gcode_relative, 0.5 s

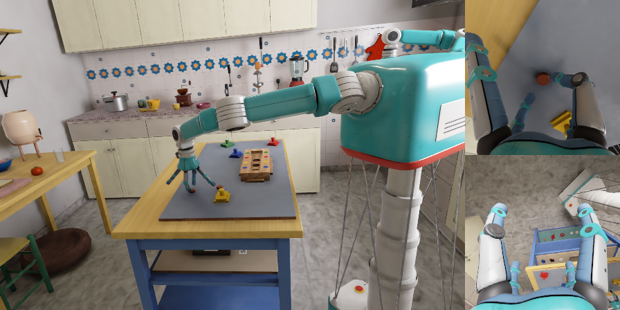R 349 -381 311, 0 0 -100, 0 100 0, 126, tips 0 -73 123, 72 0 123, 0 72 123, -72 0 123. L 461 619 43, 0 1 -100, 76 -65 -1, 40, tips 0 27 123, 96 0 109, 0 -27 123, -90 0 114. Base. Camera -527 936 518, 84 -43 -34, -48 -87 -9

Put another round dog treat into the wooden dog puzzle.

T2 G91 G1 X4.3 Y-1.1 Z-8.4 A0.0 B0.0 C0.0 S33.4
T2 M100 (thumb) 0.0 -4.1 -1.0
T2 M100 (index) -1.3 0.0 0.4
T2 M100 (middle) 0.0 4.6 -1.0
T2 M100 (ring) 0.0 0.0 -0.4
